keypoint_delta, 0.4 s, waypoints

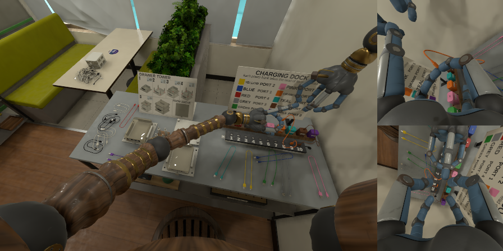R 536 486 469, -14 99 0, 63 9 77, 55, tips 0 -37 179, 38 0 178, 0 38 179, -38 0 179. L 494 628 478, 100 0 -10, -10 0 -100, 0, tips 0 9 163, 124 0 174, 0 -10 163, -122 0 175. Base. Head 0 54. Camera 883, 0 81 59, 100 0 0

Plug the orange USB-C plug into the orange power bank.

R476557504490498511481498507t500501500i500500500m500499500r500500500 L500500500500500496501500505t500488490i505500497m500518484r500500500 B500499500 E500500
